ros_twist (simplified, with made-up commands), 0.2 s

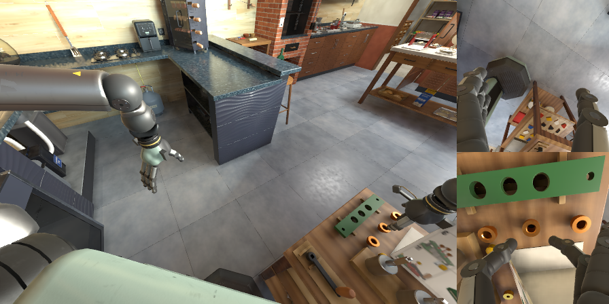R 473 -558 77, 1 0 -100, 64 -76 0, 46, tips 0 -33 145, 23 99 133, 0 31 146, -23 99 133. L 414 314 223, 0 -1 -100, 94 -35 1, 126, tips 0 76 145, 23 -74 147, 0 -74 147, -23 -74 147. Base. Camera 133 17 678, 68 15 -72, 22 -98 0

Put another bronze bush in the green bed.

right_twist: {linear: {x: -0.003, y: 0.004, z: -0.033}, angular: {x: 0.00, y: 0.00, z: 0.00}}
right_gripper: {position: 0.047}
right_thumb: {thumb_x: 0.000, thumb_y: 0.000, thumb_z: 0.000}
right_index: {index_x: 0.000, index_y: 0.000, index_z: 0.000}
right_middle: {middle_x: 0.000, middle_y: 0.000, middle_z: 0.000}
right_ring: {ring_x: 0.000, ring_y: 0.000, ring_z: 0.000}
left_twist: {linear: {x: -0.002, y: 0.000, z: 0.001}, angular: {x: 0.00, y: 0.00, z: 0.00}}
left_gripper: {position: 0.126}
left_thumb: {thumb_x: 0.000, thumb_y: 0.000, thumb_z: 0.000}
left_index: {index_x: 0.000, index_y: 0.000, index_z: 0.000}
left_middle: {middle_x: 0.000, middle_y: 0.000, middle_z: 0.000}
left_ring: {ring_x: 0.000, ring_y: 0.000, ring_z: 0.000}
cmd_vel: {linear: {x: 0.000, y: 0.000}, angular: {z: 0.00}}
